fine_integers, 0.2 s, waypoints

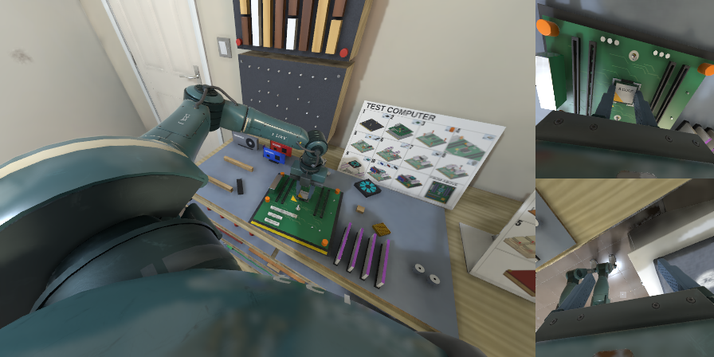R 362 -381 217, 0 0 -100, 0 -100 0, 110. L 476 274 51, 0 0 -100, 36 -93 0, 33. Base. Head 46 44. Camera 86 59 541, 50 51 -70, 72 -69 0
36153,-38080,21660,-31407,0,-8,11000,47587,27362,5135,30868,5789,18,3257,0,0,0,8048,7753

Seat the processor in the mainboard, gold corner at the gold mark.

36217,-38054,21644,-31409,-1,-3,11000,47515,27431,5135,30885,5793,2,4757,-3,8,1,8023,7749
